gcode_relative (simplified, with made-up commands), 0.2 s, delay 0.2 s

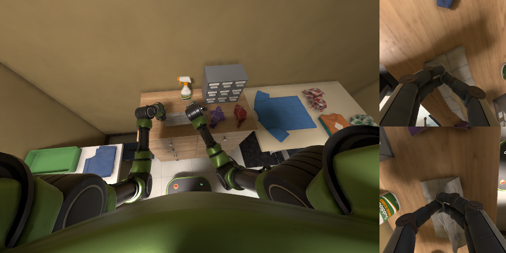R 575 -66 259, 22 -2 -98, -97 8 -22, 0, tips 0 -8 145, 12 1 145, -12 2 147. L 575 141 257, 19 -11 -98, 85 -49 22, 0, tips 0 4 145, 12 -6 146, -12 -5 147. Base. Camera 94 -4 1015, 46 -4 -89, -8 -100 0

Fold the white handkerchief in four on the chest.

T1 G91 G1 X16.0 Y-2.1 Z-12.8 A0.6 B5.7 C-0.7 S0.0
T2 G91 G1 X16.7 Y-2.6 Z-12.9 A2.8 B5.4 C-0.5 S0.0
T2 M100 (thumb) 0.0 -1.4 -0.6
T2 M100 (index) 0.0 1.6 -0.7
T2 M100 (middle) 0.0 1.6 -1.0
